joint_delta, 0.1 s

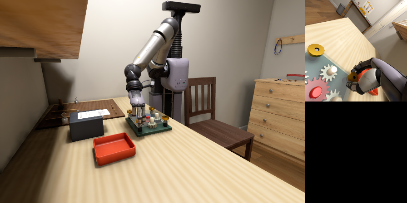R joints 138 -4 -45 117 -77 42 71, 455 -359 839, 0 0 -100, 99 -11 0, 22, tips 12 21 104, 20 55 105, 5 58 105, -8 36 46. Torso joints 644. Base. Camera 945 -478 1043, -92 32 -25, 33 95 0

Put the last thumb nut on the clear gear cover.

R504457518529560418589485t503515496i498492498m500492497r500500500 B500500500
